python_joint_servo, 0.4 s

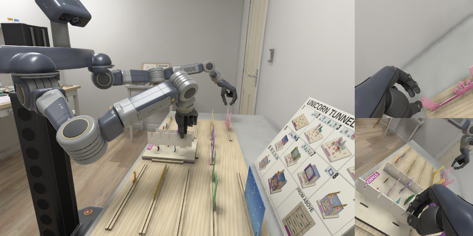R joints 31 77 -63 73 100 -85 -50, 527 -77 909, 0 6 -100, 1 100 6, 0, tips 14 40 124, 23 53 125, 6 52 125, -10 43 56, -22 41 51. L joints 34 91 -70 27 79 -60 -10, 740 406 930, 6 0 -100, -100 0 -6, 13, tips 15 -33 124, 23 -61 125, 7 -61 125, -10 -40 66, -21 -39 60. Torso joints 455. Base. Camera 605 -808 1197, -13 95 -29, 99 14 1
right.servo_j([0.547, 1.340, -1.101, 1.274, 1.751, -1.491, -0.877])
right.gripper.move(0.000)
right.move_thumb(0.014, 0.040, 0.124)
right.move_index(0.023, 0.053, 0.125)
right.move_middle(0.006, 0.052, 0.125)
right.move_ring(-0.010, 0.043, 0.056)
right.move_little(-0.022, 0.041, 0.051)
left.servo_j([0.597, 1.592, -1.218, 0.466, 1.377, -1.049, -0.177])
left.gripper.move(0.013)
left.move_thumb(0.015, -0.033, 0.124)
left.move_index(0.023, -0.061, 0.125)
left.move_middle(0.007, -0.061, 0.125)
left.move_ring(-0.010, -0.040, 0.066)
left.move_little(-0.021, -0.039, 0.060)
torso.move(0.455)
base.move(0.000, 0.000, 0.000)

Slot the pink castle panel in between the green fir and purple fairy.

right.servo_j([0.530, 1.308, -1.103, 1.220, 1.762, -1.510, -0.951])
right.move_thumb(0.014, 0.051, 0.120)
right.move_index(0.023, 0.049, 0.123)
right.move_middle(0.005, 0.046, 0.122)
left.servo_j([0.598, 1.565, -1.218, 0.472, 1.366, -1.026, -0.178])
left.move_ring(-0.010, -0.040, 0.065)
